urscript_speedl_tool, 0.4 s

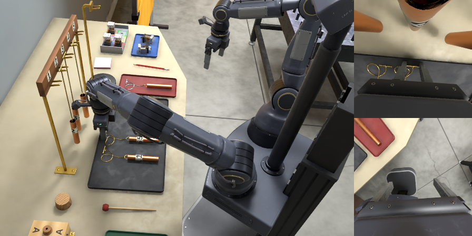R 220 812 1142, 0 100 0, 58 0 81, 110. L -201 949 822, 0 100 0, 1 0 100, 34. Camera 966, 6 72 69, 100 -8 0

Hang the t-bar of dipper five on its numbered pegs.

speedl(in_tool([0.000, 0.000, 0.000, 0.00, 0.00, 0.00]), a=5) # right
rq_move(0) # right
speedl(in_tool([-0.012, -0.001, -0.044, -0.01, 0.06, 0.00]), a=5) # left
rq_move(190) # left
